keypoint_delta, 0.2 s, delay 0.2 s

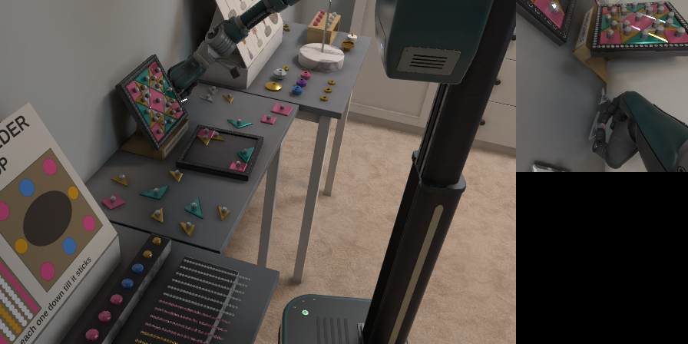R -180 827 1453, -34 91 22, -65 -6 -76, 2, tips 18 34 106, 18 58 108, 6 44 68, -10 41 61, -21 40 55. Base. Camera 1640, 5 60 80, 100 -8 0

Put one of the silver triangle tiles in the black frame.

R539459470500500501504500509t500501499i500497499m500500499r500500500l500500500 B500500500
